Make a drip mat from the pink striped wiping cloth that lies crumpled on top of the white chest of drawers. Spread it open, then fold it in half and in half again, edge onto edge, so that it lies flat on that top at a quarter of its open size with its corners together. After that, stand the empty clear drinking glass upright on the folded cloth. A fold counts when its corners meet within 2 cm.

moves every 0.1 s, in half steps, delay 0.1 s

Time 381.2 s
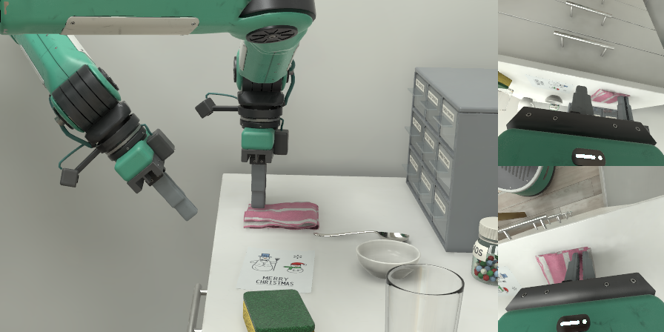C517 R508612566500600497511503599007e508520482 L486602525566575503495500600000e402533598

hold
hold
R498498500
R498488498
R501472492502500500500
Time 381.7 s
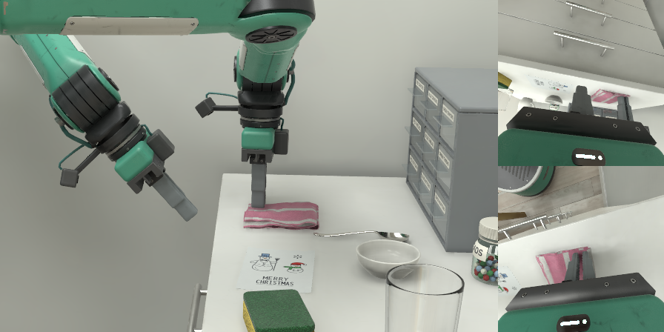C517 R508612566499600497511504599008e508520482 L487602525566575503495500600000e402533598

R504456484506500499500
R511448473510500497500
R517450464514500498500e520472440
R524462457516500500500e519478428
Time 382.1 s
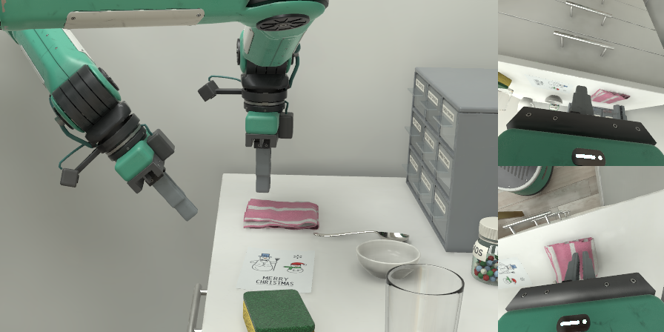C517 R511603562501600502511498599008e511516475 L486602525566575503495500600000e402533598

R530472453516500500500e517490430
R525484461510500499500
R515488476508500499500
R505496489
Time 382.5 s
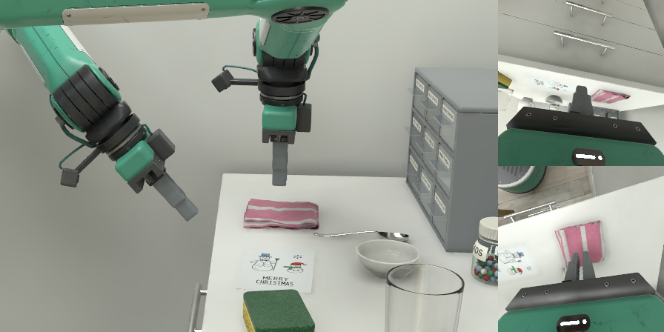C517 R517598553501599513511487599008e514512459 L487602525566575503495500600000e402533598

R500496496
hold
hold
R502490480498500500540
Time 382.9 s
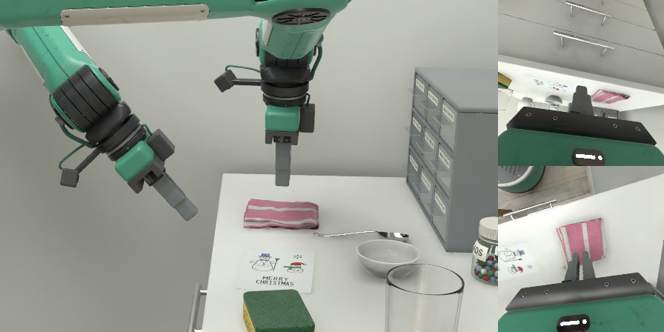C517 R517597552501599514511486598008e515512456 L487602526566575503495500600000e402533598

R509480457498500500540
R519470432498500500540
R523462416496500500540e501480426
R526458408496500501540e498482419
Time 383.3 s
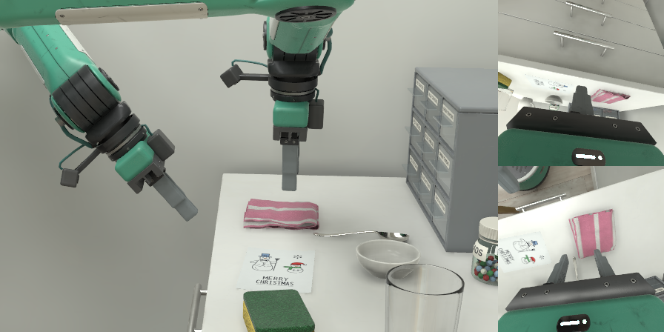C517 R521593541501599512511488599062e515511448 L487602525566575503495500600000e402533598

R524458406496500501537e494486417
R526462406496500501500e490488416
R526468404
R526472403496500501500
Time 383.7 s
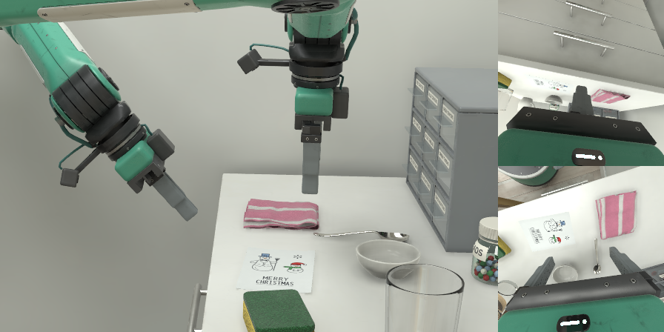C517 R527585521501600510511490599110e514507429 L487602526566575503495500600000e402533598

R526476403494498501500
R526482403
R526488403496500500500
R529494399496500500500e472512430
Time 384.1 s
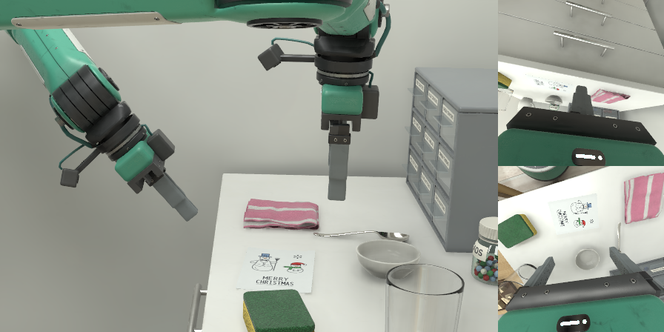C517 R534581500500600507510493599110e509508410 L487602526566575503495500600000e402533598

R529498401494500501500e472512436
R527500401e469512440
R526500403496500500500
R527500401496500500500
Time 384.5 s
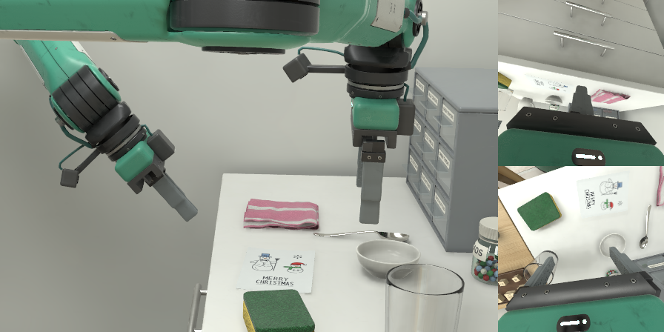C517 R540581478500600504510496599110e502511394 L487602525566575503495500600000e402533598

R527502399496500501500
R527502401496500501500
R526502406494498499500
R521500426
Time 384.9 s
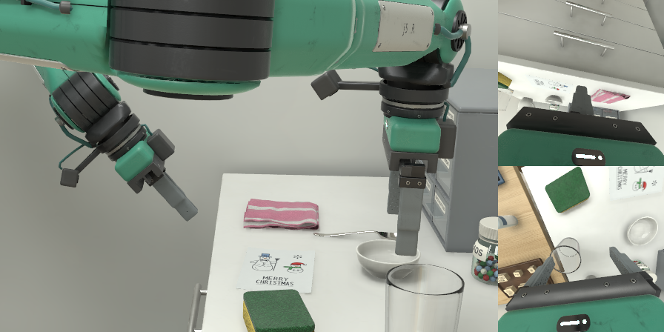C517 R547581457500600502510498600110e494516381 L487602525566575503495500600000e402533598

R512500451
R505498476
hold
hold
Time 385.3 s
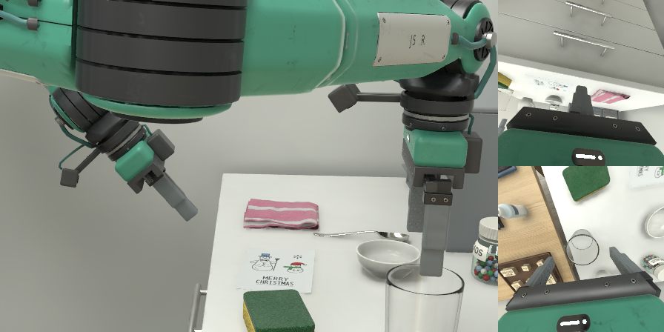C517 R550582447500600500509500600110e490519376 L487602525566575503495500600000e402533598

hold
hold
R498506502
R500516502
R502530502
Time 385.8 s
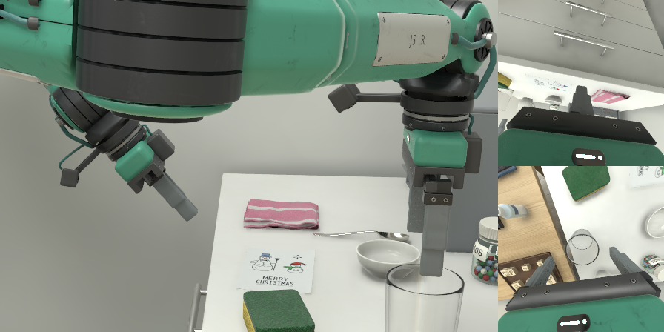C517 R550582447500600500509500600110e490519376 L487602525566575503495500600000e402533598

R504540502
R502548502
R498550500
R496552500
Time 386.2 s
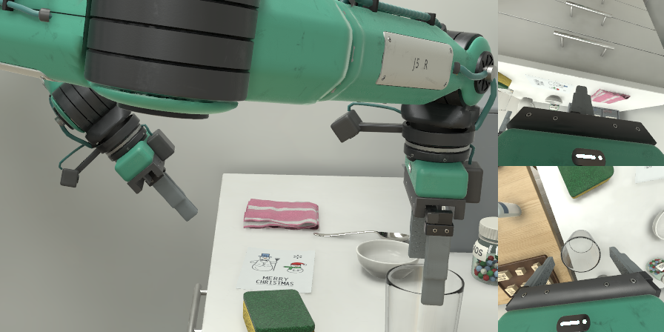C517 R551591448500600500509500600110e492519378 L487602525566575503495500600000e402533598

R496552500
R498540500
R498524500
hold
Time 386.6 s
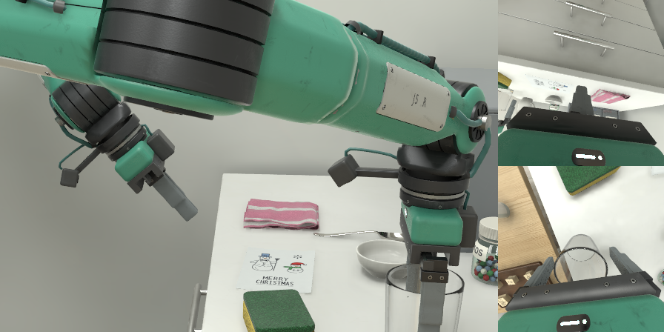C517 R551602448500600500509500600110e493519380 L487602525566575503495500600000e402533598

R498500500
hold
hold
R496496500500500500460
R496496500498500500460
